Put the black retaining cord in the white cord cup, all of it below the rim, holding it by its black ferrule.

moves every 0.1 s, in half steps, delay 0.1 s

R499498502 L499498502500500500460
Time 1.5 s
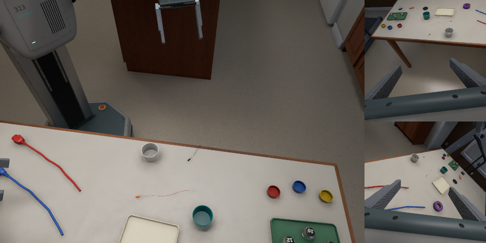C551 R393647328585548522543461419128e284665358 L501641465515568428402503482128e491635588

L499500490500502500460
L503504472501504498460
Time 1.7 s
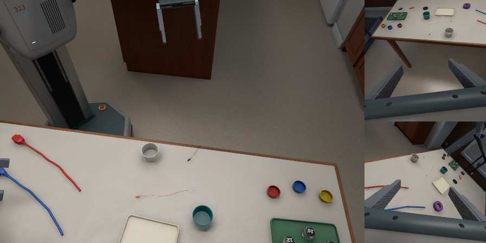C551 R393647328585548522543461419128e284665358 L501641464515568428402503482090e491635587

L508508444503510499460
L514514420506514499460
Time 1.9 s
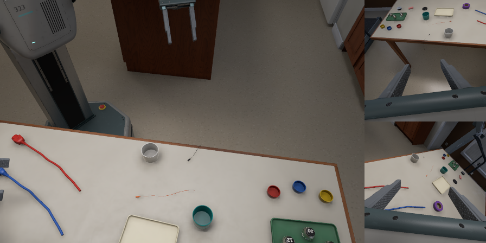C551 R393647328585548522543461419128e284665358 L502641461514568428401503484051e493638583

L518518398506516499479
L519522385507520500500
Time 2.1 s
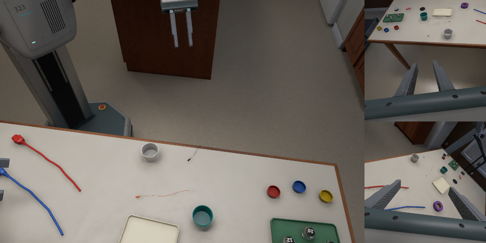C551 R393647328585548522543461419128e284665358 L503642455511569429401503488030e495640578

L519526378508522498500
L519528373508522498500
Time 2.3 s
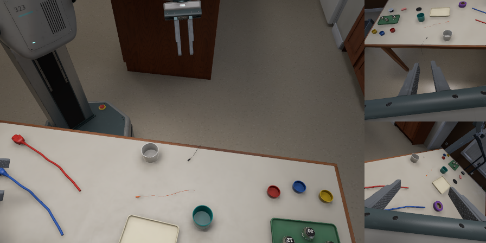C551 R393647328585548522543461419128e284665358 L505645443506571430400504495030e499644561

L517532372507524497500
L517534372507524497500
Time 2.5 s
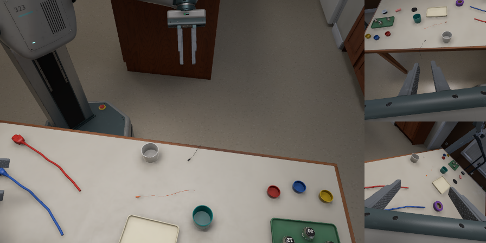C551 R393647328585548522543461419128e284665358 L506647435503572431400504500030e501645555

L516538374508526498500
L515542376508526498500
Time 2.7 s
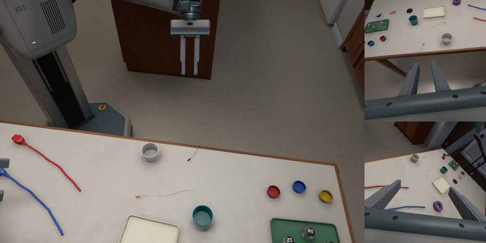C551 R393647328585548522543461419128e284665358 L508650422497574433401504509030e502646539

L513548376509528496500
L510552380509528496500
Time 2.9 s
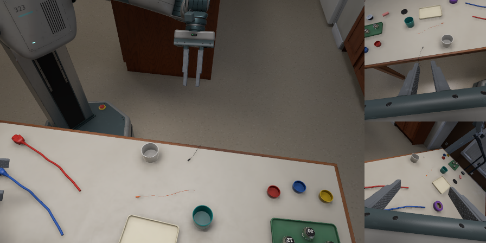C551 R393647328585548522543461419128e284665358 L509653415493576435401504515030e502646533

L508558383509530496500
L506564387509532496500
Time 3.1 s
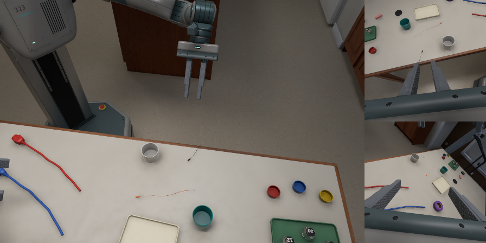C551 R393647328585548522543462419128e284665358 L510658405488578438403504524030e502646522

L501572391511534497500
L498578396511536497500
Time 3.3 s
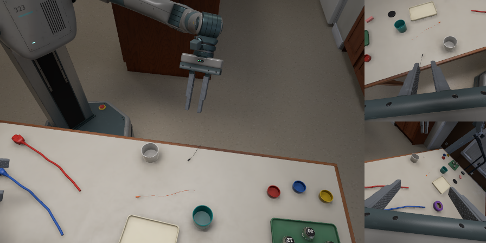C551 R393647328585548522543461419128e284665358 L510664393481580443407503536030e499644506

L495586405512536496500
L491590415512536496500
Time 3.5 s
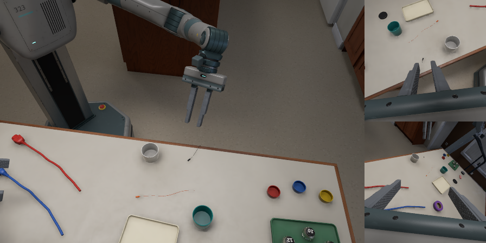C551 R393647328585548522543462419128e284665358 L510669386477581447410502543030e497643500

L486594431512534496500
L484590446509532496500
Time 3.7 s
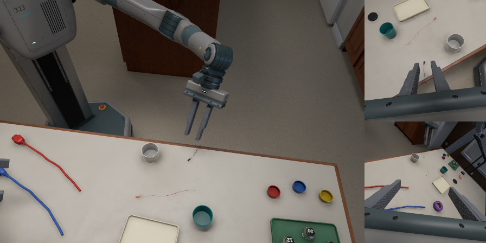C551 R393647328585548522543462419128e284665358 L509679378471584454416501554030e491639483

L484582462508524495500
L485566474504514498500
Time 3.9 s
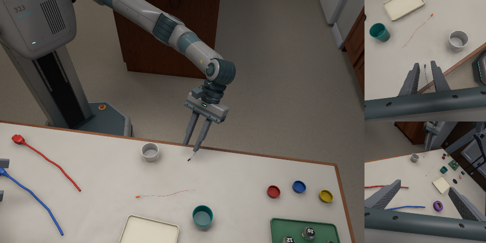C551 R393647328585548522543462419128e284665358 L508686374467585459421500561030e485636474

L491546485502506497500
L496526495
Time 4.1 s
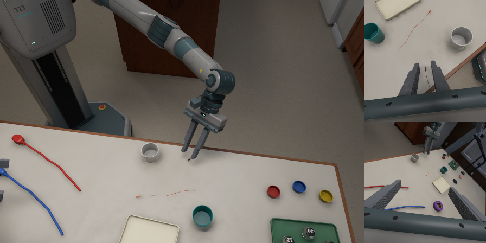C551 R393647328585548522543462419128e284665358 L507691372467586460423499563030e482636470

hold
hold
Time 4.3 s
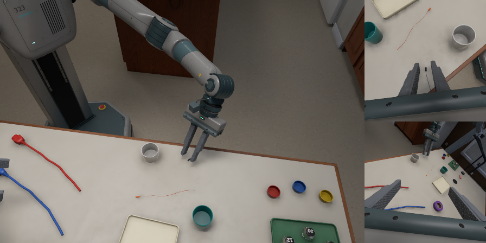C551 R393647328585548522543461419128e284665358 L507692371467586461423500564030e482636470

hold
L498498503
hold
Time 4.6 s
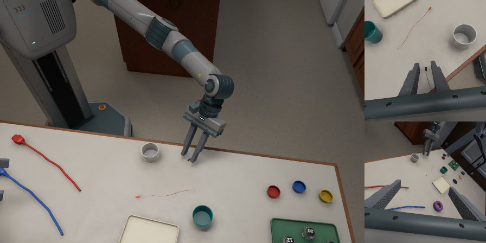C551 R393647328585548523543462419128e284665358 L507692371468586461423500564030e482636470

hold
L497496505
L496496507
L496496510
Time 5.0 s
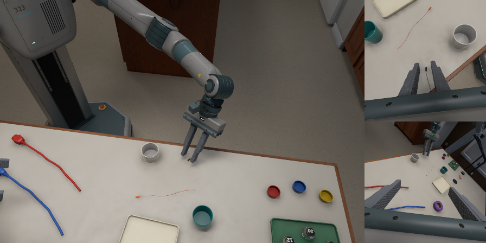C551 R393647328585548523543462419128e284665358 L507692371468586461423500563030e482636470

L498496508
hold
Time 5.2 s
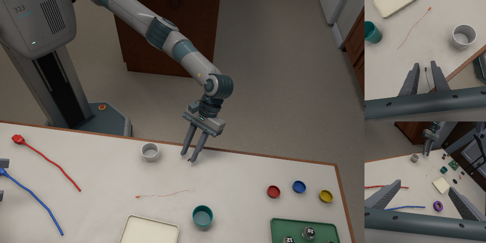C551 R393647328585548523543462419128e284665358 L506692371468586461423500563030e482637470

hold
hold
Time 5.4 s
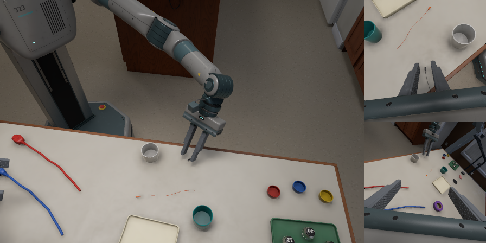C551 R393647328585548523543462419128e284665358 L507692372468586461423500563030e483637471

L496500502500502500500
L497504501500506500500
L496508500500510500500
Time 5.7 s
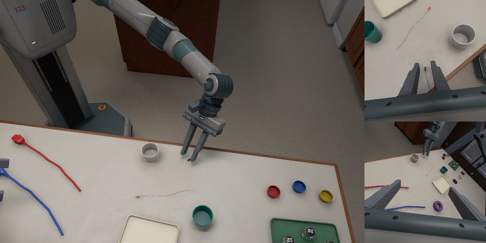C551 R393647328585548523543462419128e284665358 L506692372467586461423500564030e482636470

L496510500500512500500
L493512503500512500500
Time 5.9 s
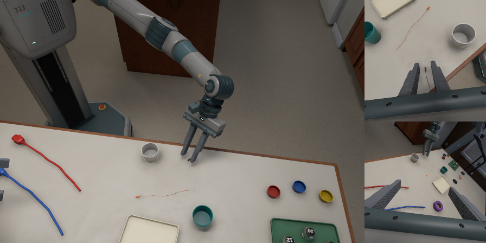C551 R393647328585548522543461419128e284665358 L506693371467586461424500565030e481635468

L491512506500512500500
L493510507500510500500
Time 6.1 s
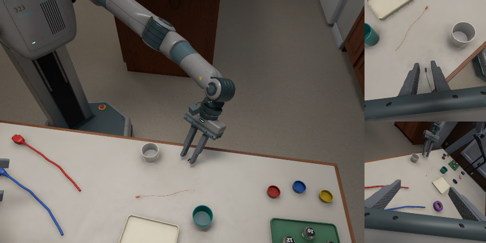C551 R393647328585548522543462419128e284665358 L506694371465586463427500569030e477632463

L493512507
L494508506
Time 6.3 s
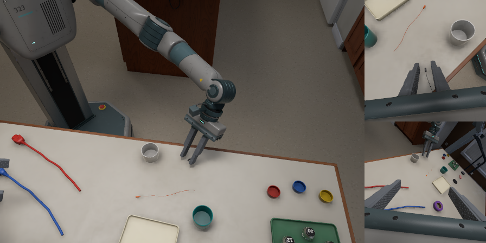C551 R393647328585548522543462419128e284665358 L506696371463586464429500571030e475629460

hold
hold
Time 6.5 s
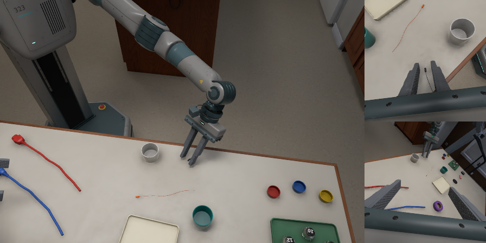C551 R393647328585548523543462419128e284665358 L506696371463586464430500571030e473628458

hold
hold
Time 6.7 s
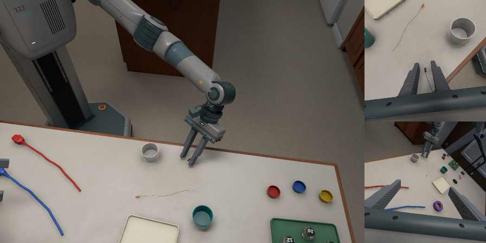C551 R393647328585548522543462419128e284665358 L506697371463586464430500571030e473628458

hold
L496498507
L497498505500496500500e516528524
L497500505498492499500e537548544
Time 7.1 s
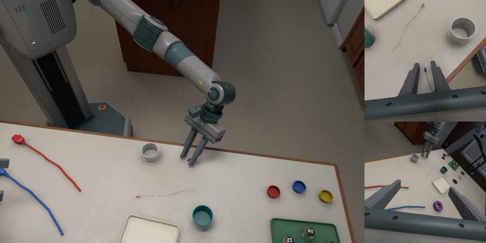C551 R393647328585548523543461419128e284665358 L506697371464586464430500571030e473628458

L499502506498488499500e541556551
L499502509498488499500
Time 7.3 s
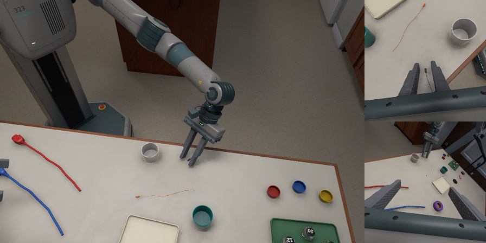C551 R393647328585548523543462419128e284665358 L506697371465586463427500569030e477634464

L496502507
hold
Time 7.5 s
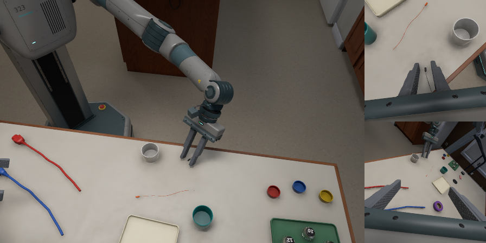C551 R393647328585548523543461419128e284665358 L506697371466586462426501567030e479635466

L497498505500500500500
hold
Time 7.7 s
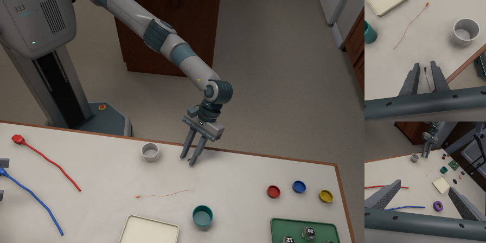C551 R393647328585548523543461419128e284665358 L506697371467586461425501566030e480637468

hold
hold
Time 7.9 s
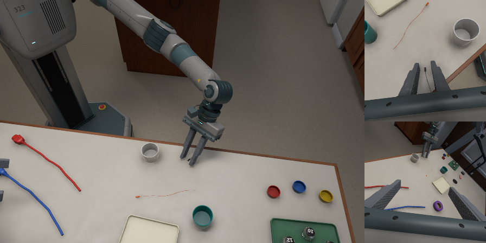C551 R393647328585548523543462419128e284665358 L506697371467586462425501566030e480637468

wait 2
L495498504500500500470
hold
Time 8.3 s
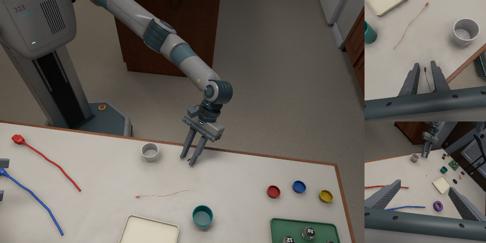C551 R393647328585548523543462419128e284665358 L506697371467586462425501566030e480637468

hold
hold
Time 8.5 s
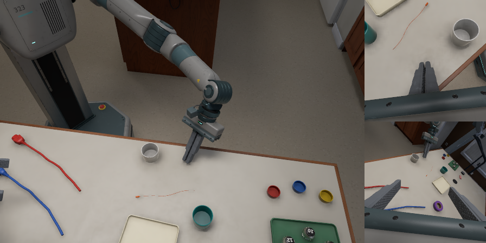C551 R393647328585548523543461419128e284665358 L506697371467586462425501566004e480637468

L498496503
L498490503
L498480503
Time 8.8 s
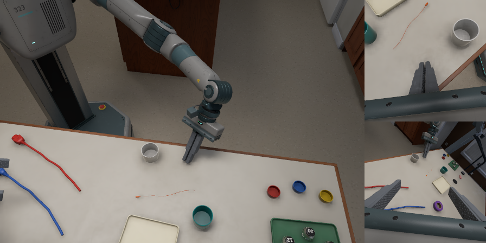C551 R393647328585548523543462419128e284665358 L506697371467586462425501566004e480637467

L497464505499498502500
L497448505
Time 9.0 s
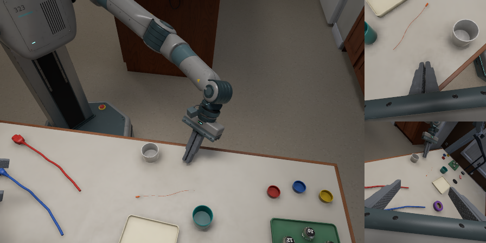C551 R393647328585548523543462419128e284665358 L506696371467586462425501566004e480636468

L497430505
L493412503
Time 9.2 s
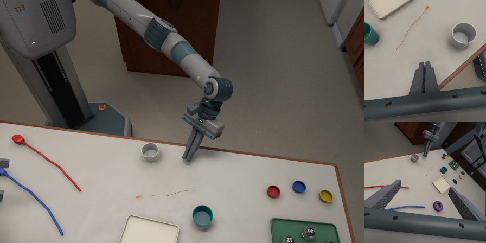C551 R393647328585548523543462419128e284665358 L506693371467586462425500566004e481636469

L491396504
L488382504500498500500
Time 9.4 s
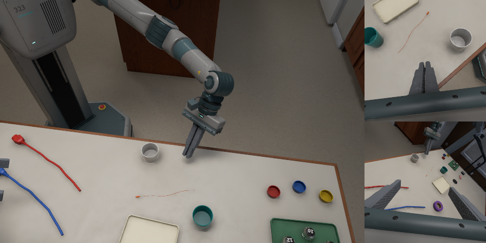C551 R393647328585548523543461419128e284665358 L505687371467586461425500566004e482634469

L485374505500496500500
L478372505500494500500
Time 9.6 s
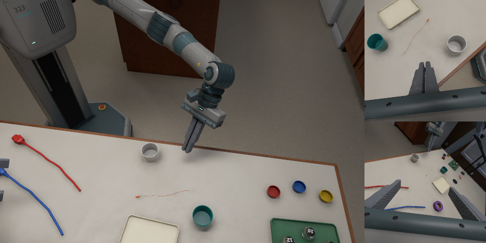C551 R393647328585548523543462419128e284665358 L504675371467586461424500565004e485628471

L469374504503492499500
L457380504503488499500
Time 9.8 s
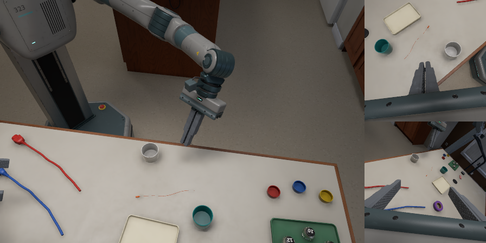C551 R393647328585548523543462419128e284665358 L503665371468586460423501564004e486624472

L444390503504484498500
L431404505504480498500e507480507
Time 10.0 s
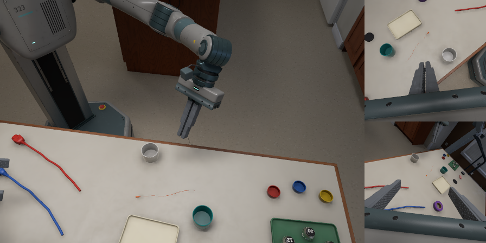C551 R393647328585548523543462419128e284665358 L500655371470587460421500561004e487621473

L418420504507476497500e501490503
L408436505507474497500
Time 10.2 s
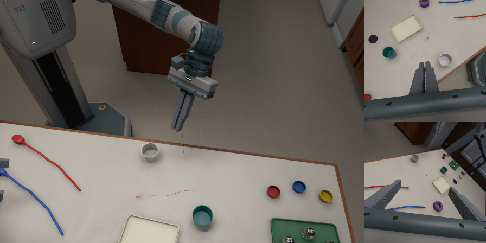C551 R393647328585548523543462419128e284665358 L496650371472587460418501558004e487620474

L406456504509472496500
L411470504509474496500
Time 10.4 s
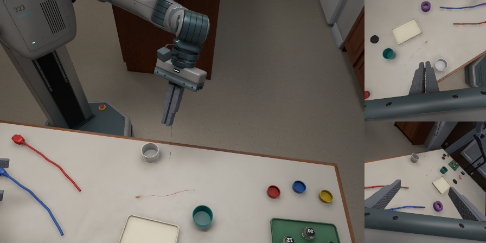C551 R393647328585548523543462419128e284665358 L487643371477589460413501550004e488620474

L422482504508478498500
L436490505507482497500
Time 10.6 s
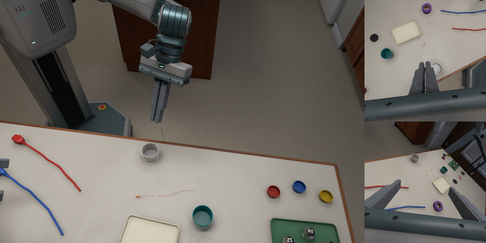C551 R393647328585548523543462419128e284665358 L479641371482590461410501543004e487619473

L453496504506486499500
L467498503
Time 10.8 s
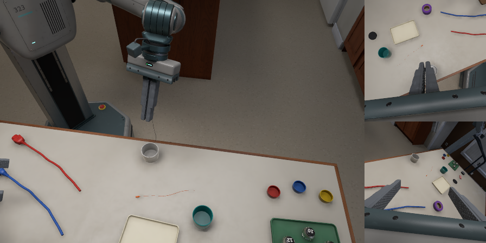C551 R393647328585548523543462419128e284665358 L475640371484591461408500539004e487619473

L482498503502494501500
hold
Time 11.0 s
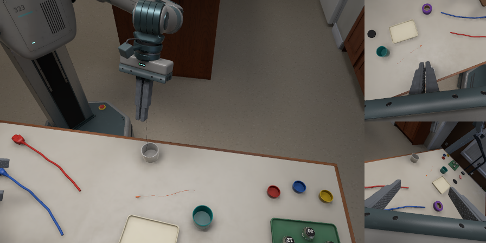C551 R393647328585548523543462419128e284665358 L472640371485591462407500536004e486619472

hold
L498498503500500500500
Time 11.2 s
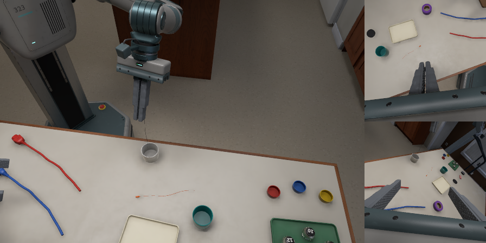C551 R393647328585548523543462419128e284665358 L471640371486591462406500535004e486619471

hold
hold
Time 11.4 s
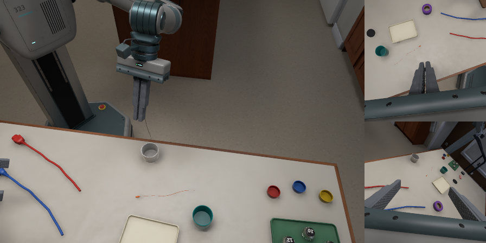C551 R393647328585548523543462419128e284665358 L471640371486591462406500535004e486619471

hold
hold
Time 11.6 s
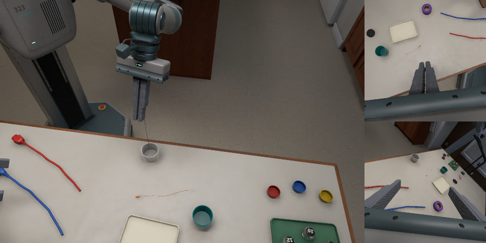C551 R393647328585548523543462419128e284665358 L471640371486591462406500535004e486619471

hold
hold
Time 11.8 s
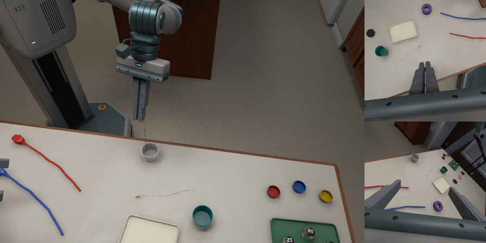C551 R393647328585548522543462419128e284665358 L471640371486591462406500535004e486619471

hold
hold
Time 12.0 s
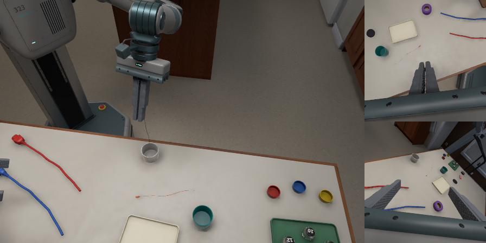C551 R393647328585548522543462419128e284665358 L471640371486591462406500535004e486619471

hold
hold
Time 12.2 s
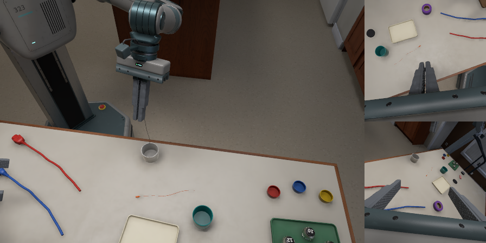C551 R393647328585548522543462419128e284665358 L471640371486591462406500535004e486619471

hold
hold
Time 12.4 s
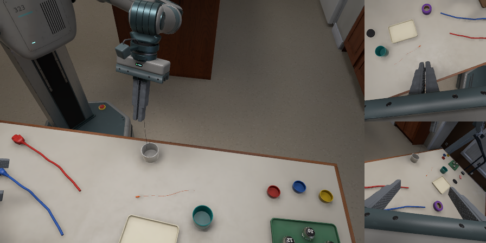C551 R393647328585548522543462419128e284665358 L471640371486591462406500535004e486619471

hold
hold
